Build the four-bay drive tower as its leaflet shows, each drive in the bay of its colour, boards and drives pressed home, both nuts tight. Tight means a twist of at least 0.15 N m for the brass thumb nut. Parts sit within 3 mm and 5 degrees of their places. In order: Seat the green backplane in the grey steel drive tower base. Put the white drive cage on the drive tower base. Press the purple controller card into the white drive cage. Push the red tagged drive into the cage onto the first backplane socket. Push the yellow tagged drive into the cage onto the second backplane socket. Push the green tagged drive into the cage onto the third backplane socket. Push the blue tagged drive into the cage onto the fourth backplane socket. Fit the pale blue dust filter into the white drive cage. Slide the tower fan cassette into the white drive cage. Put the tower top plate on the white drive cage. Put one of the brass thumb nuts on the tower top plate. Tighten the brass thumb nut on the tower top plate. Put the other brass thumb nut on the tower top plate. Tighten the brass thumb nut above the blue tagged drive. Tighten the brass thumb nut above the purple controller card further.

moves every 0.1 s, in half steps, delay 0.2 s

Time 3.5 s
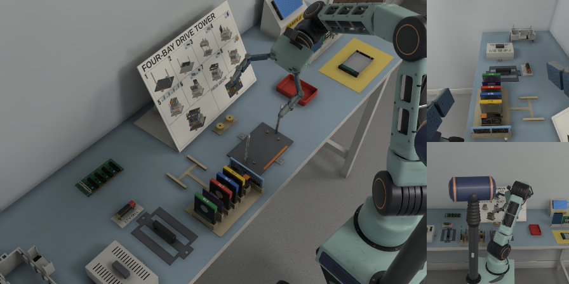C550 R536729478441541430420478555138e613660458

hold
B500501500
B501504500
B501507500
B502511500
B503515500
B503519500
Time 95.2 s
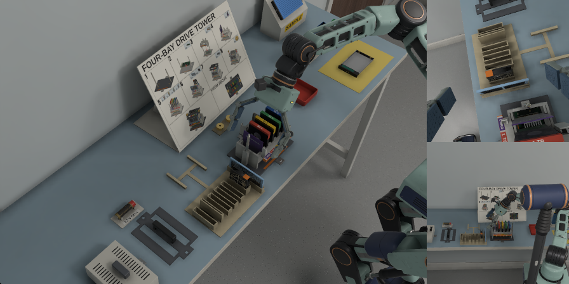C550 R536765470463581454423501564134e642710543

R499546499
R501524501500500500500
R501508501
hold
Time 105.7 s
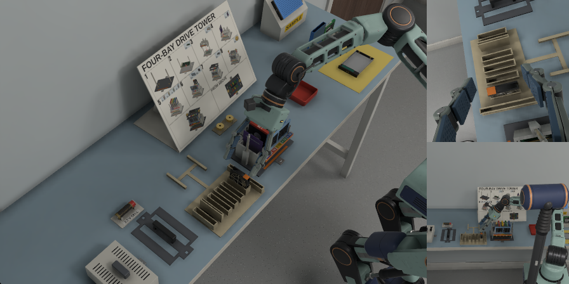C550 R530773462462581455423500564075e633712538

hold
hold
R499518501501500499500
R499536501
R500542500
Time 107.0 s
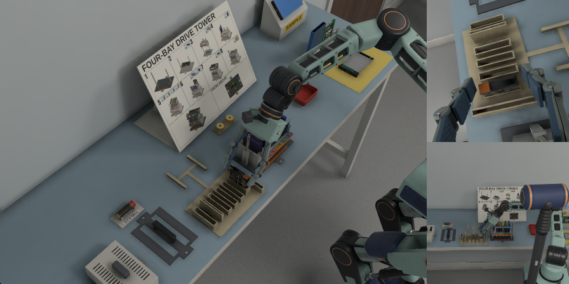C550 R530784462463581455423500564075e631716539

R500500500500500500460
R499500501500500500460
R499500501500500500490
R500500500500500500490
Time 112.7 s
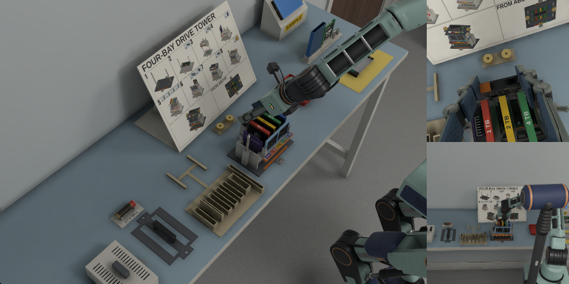C550 R539771508455581538564499577058e641670507

hold
R500508500
R500502500499500499512
hold
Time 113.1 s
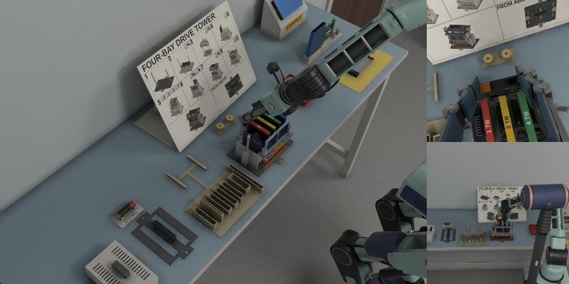C550 R539771508455581538564499577058e641670507

hold
R500498500
hold
hold
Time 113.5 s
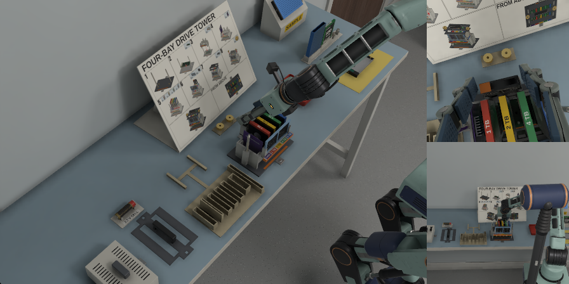C550 R539772508455581538564499577071e642670507

hold
hold
hold
hold
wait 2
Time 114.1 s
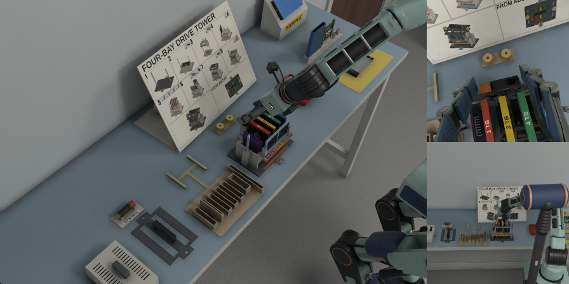C550 R539771508455581538564499577071e642670507

hold
hold
hold
R500486500
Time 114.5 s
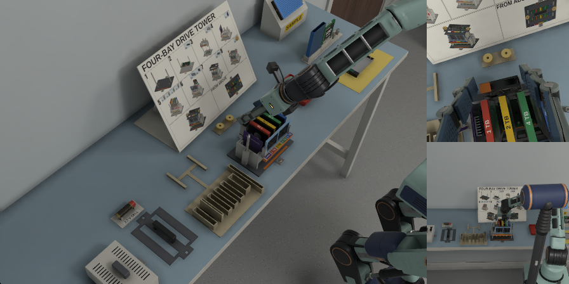C550 R539771508455581538564499577071e642670507

R500468500
R500456500
R500454500
R500460500
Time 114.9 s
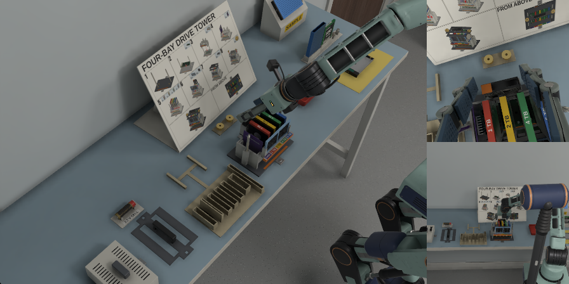C550 R539768508455581538564499577071e643669506

R500470500
R500486500
R500496500
hold
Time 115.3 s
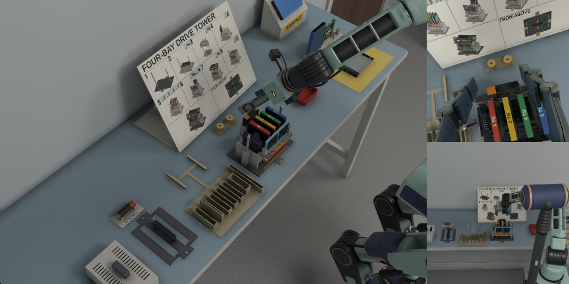C550 R539760508455581538564499577071e647666505

hold
B501502500
B503508500
B507516500
B510523500
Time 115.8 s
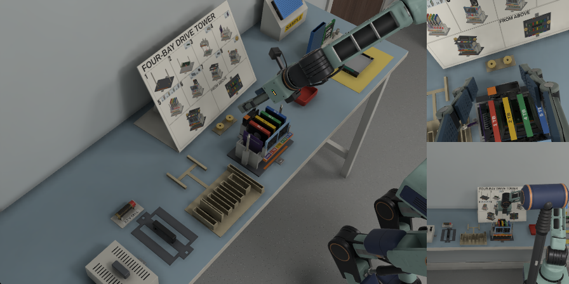C550 R539759508455581538564499577071e647666504

B512528500
B512529500
B511526500
B508519500
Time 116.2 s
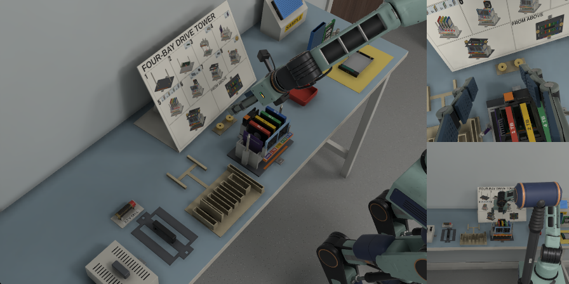C550 R529759504455581538564499577071e637666501

B505511500
hold
hold
hold
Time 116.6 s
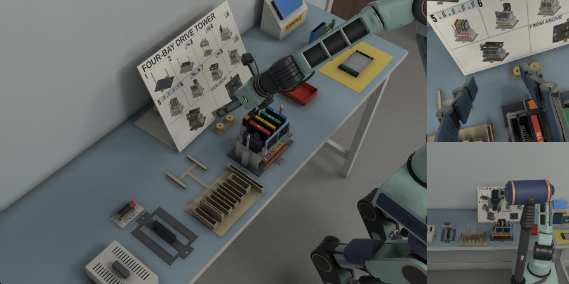C550 R520759501456581538564499577071e628666498

hold
hold
R486500475501486501525
R470502446500468503500
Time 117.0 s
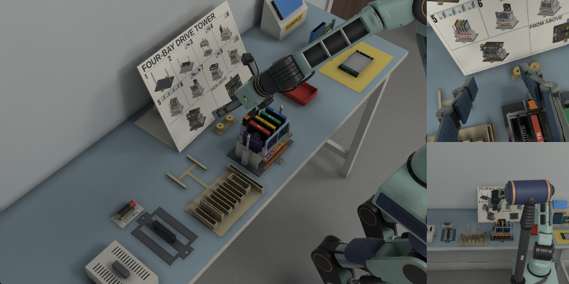C550 R520759501456581538564499577071e628666498

R460504423501456504500
R454504414501450504500
R452502409501448507500
R450502410501448507500
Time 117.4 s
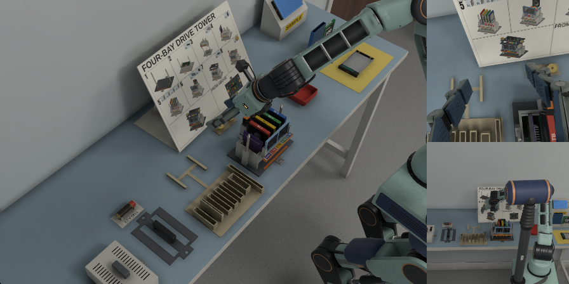C550 R515759491447580529547499588094e627667499

R450502407500446506500
R450502410500448506500e464546538
R450502410500446506500
R452504411498446507500
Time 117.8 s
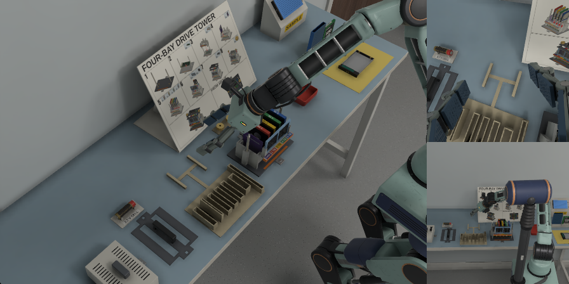C550 R505760471437578507510499600096e622672503

R453504410497448506500
R453502410497448506500
R453502410497448506500
R456504413495448507500
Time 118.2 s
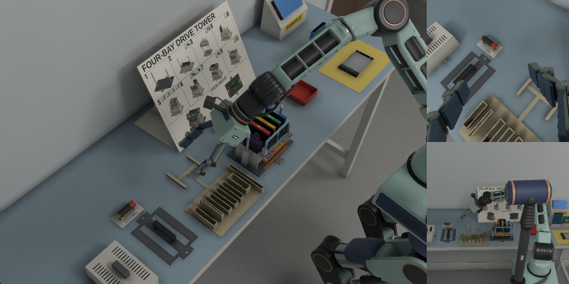C550 R494761451437575480470500595096e611687510

R460506420497452506500
R465514435497460506500
R471536442497468506500
R476564456498474504500
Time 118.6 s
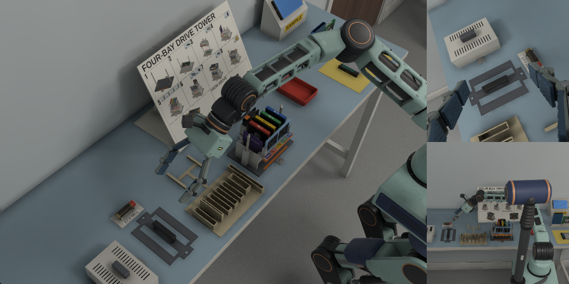C550 R485761433447573456437500577096e596708511

R487578477
R496580493499496501500
R501564499
R500546500
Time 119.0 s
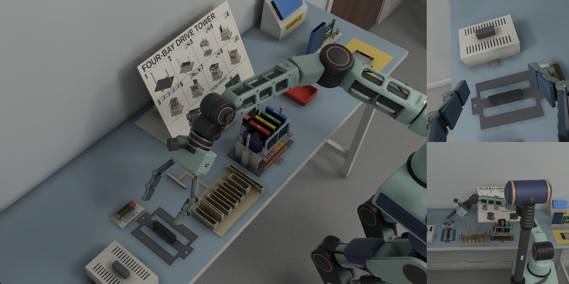C550 R480774423455571446423500564096e587723505

R499524501
hold
R501500501
hold
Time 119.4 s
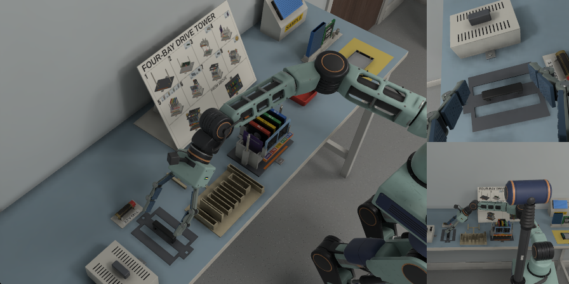C550 R480784423455570445423500564096e587729506

R500502500
R499520496
R500540494
R499546496
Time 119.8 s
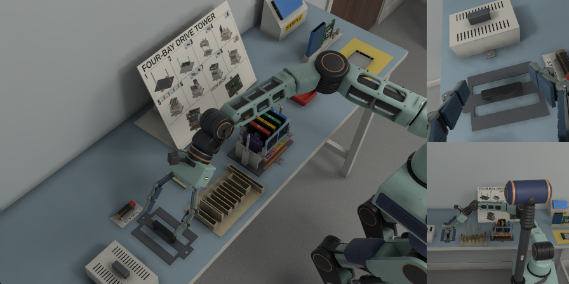C550 R480784423455570445423500564096e587729506

R500538500
R500532500
R500526500
R500514500
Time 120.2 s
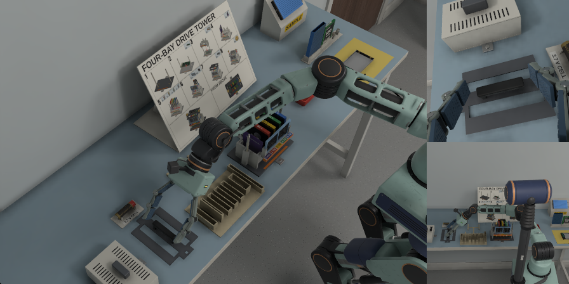C550 R480793422455570445423500564096e586733506

hold
hold
R500500500501500499460
R500500500500500500460
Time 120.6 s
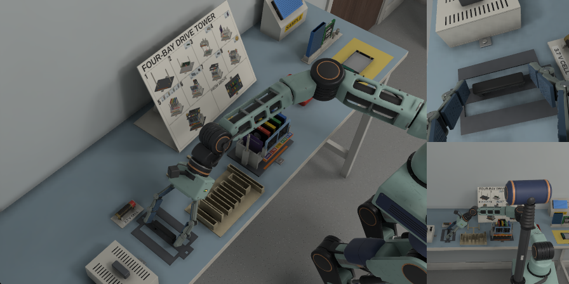C550 R480796422455570445423500564096e586735506

R500500500500500500460
R500500500500500500460
R500500500500500500460
R500500500500500500490
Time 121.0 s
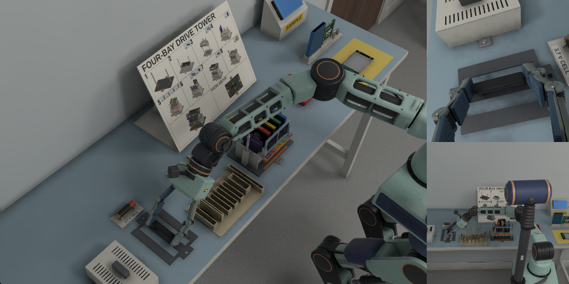C550 R480796422455571446423500564075e586735506

R500500500500500500490
R500500500500500500490
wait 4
R500480500
R500456500
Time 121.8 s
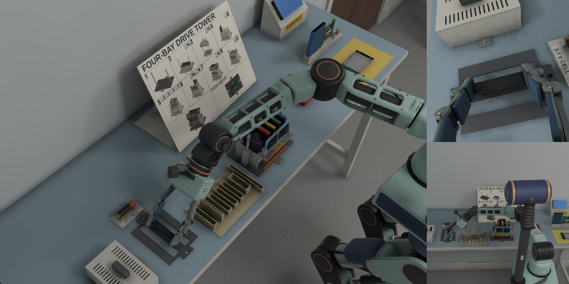C550 R480796422455571446423500564074e586735506

R500428500
R500412500
R500400500
R503394503
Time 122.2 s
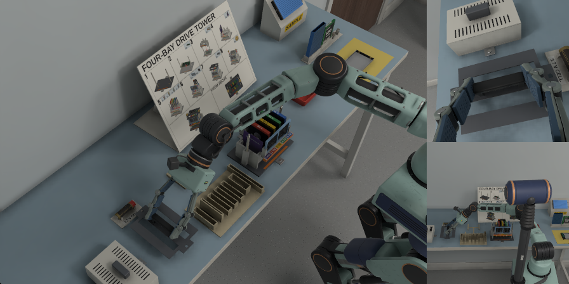C550 R480785422455571446423500564074e586730506

R512398513500508500500
R524408529500518500500
R537434550501526501500
R548466564500534500500
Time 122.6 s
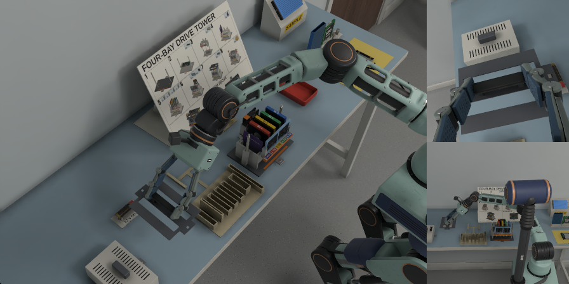C550 R481763424452571448426500567074e589718506

R557488578499542499500
R563496581499544499500
R566500584500546500500e591392493
R567502585501548499500
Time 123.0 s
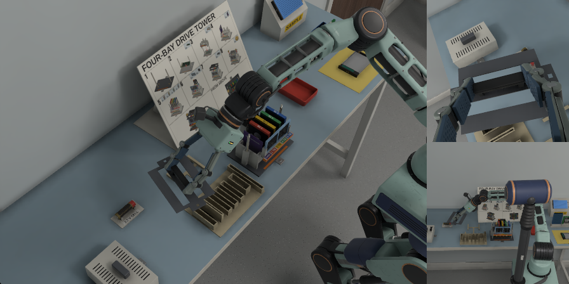C550 R492756439439570463448500585074e604698514

R567500585500548497500
R567500588499548499500
R565500586499548499500e569428439
R565500586500548497500e561444445
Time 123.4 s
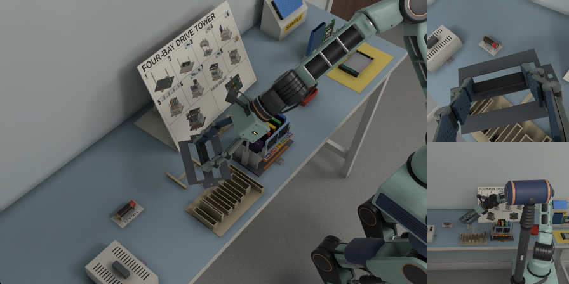C550 R507756458430570486481500598074e624674508

R565500586501550499500e553454446
R567498585500550500500e549464447
R568498587500550500500
R568498587499550499500
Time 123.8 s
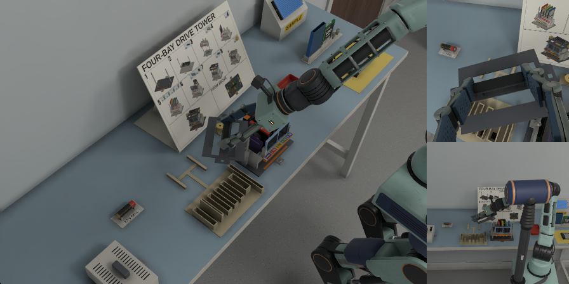C550 R521757477430570512516500599074e639661495

R565498586499548499500
R563500581501546499500
R552504566501538499500
R536508546500528500500
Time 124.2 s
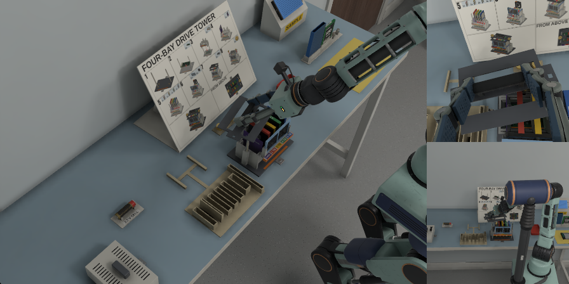C550 R536757496439571535550500587074e648655484

R517506525500516500500
R505502506
hold
hold
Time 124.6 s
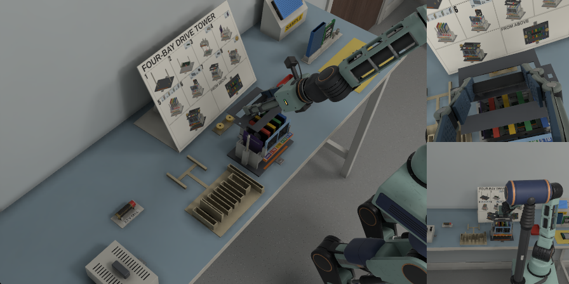C550 R543758505446571546564500576074e649654481

R518504484
R535510468
R532516470
R519522482500498500500e498500504
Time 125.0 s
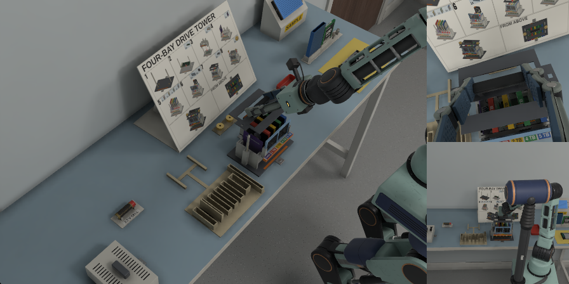C550 R545759503446571545564500577074e650653479

R507526493e487506528
R504524499e483510535
R500524500e480512534
R499522501e480510529
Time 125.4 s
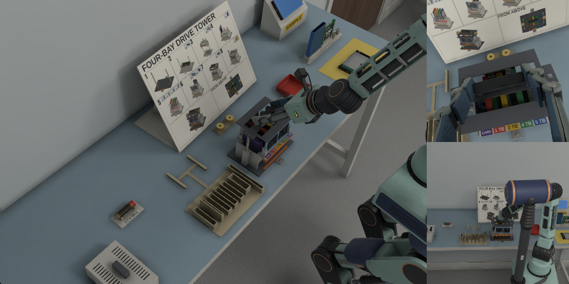C550 R549763499445570545564500577074e651653478

R500514500e488506516
R500512500499500499500
hold
hold
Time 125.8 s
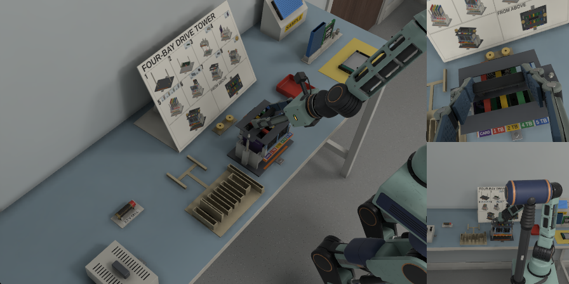C550 R549766499445570546564500577074e648654483

R500508500
R500504500499500499512
R500502500
hold
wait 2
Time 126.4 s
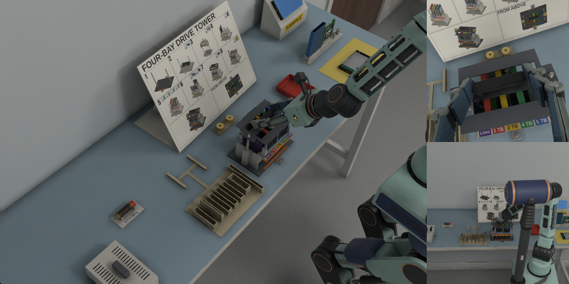C550 R549766499445570545564500577083e648654482

hold
R500476500
R499454501499502499460
R485452508492508494460
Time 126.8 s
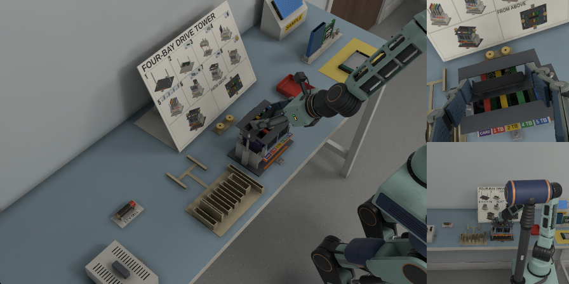C550 R549765499445571545564500577087e648654482

R467464520481516488460
R448484532470524482465
R437498538463532477500
R432506544457534474500
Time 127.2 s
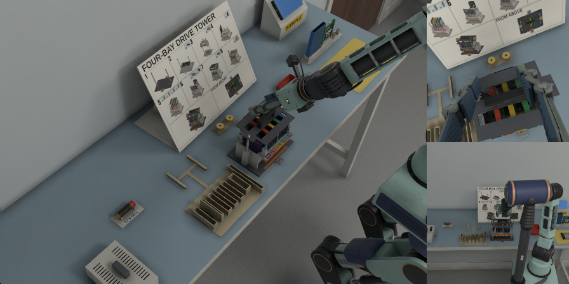C550 R544756502454578543571503571053e651653478

R430504542457536474500
R434502541461534476500
R440504536466530480500
R450510532472526485500
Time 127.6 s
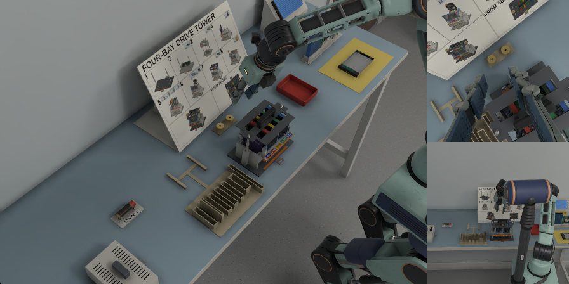C550 R530756511481595523587506548038e631669505

R456526529477522486500
R461548525481518488500
R474570519488512492500
R488582508496506498500
